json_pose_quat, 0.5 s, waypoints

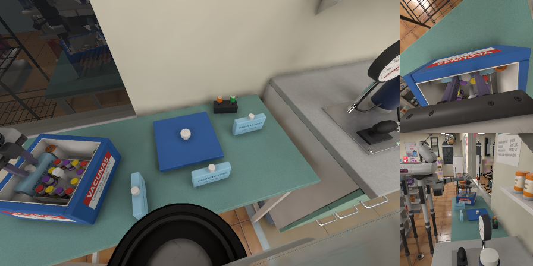R 621 415 118, 0 0 -100, 94 -34 0, 34. Base. Head -16 52. Camera 243 -20 598, 59 -17 -79, -27 -96 0
{"arm": {"position": [0.621, 0.415, 0.118], "rotation": [0.002, 0.819, 0.573, 0.000], "gripper": 0.034}, "base": [0.000, 0.000, 0.000], "head": [-0.275, 0.905]}

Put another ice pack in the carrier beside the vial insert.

{"arm": {"position": [0.624, 0.337, 0.154], "rotation": [0.002, 0.759, 0.651, 0.001]}}
